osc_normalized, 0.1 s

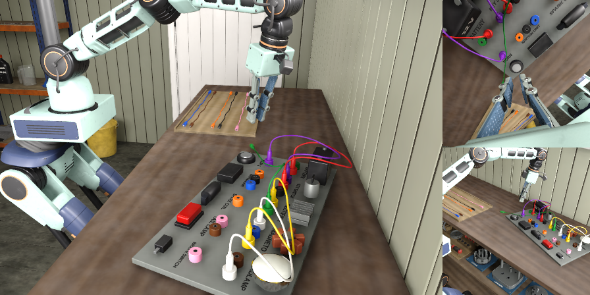R 614 -148 162, -16 19 -97, -77 -64 0, 19. Base. Camera 600 -1015 446, -8 91 -40, 100 9 0

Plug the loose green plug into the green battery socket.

[-0.007, 0.080, -0.043, 0.088, 0.057, -0.113, 0.73, 0.000, 0.000, 0.000]
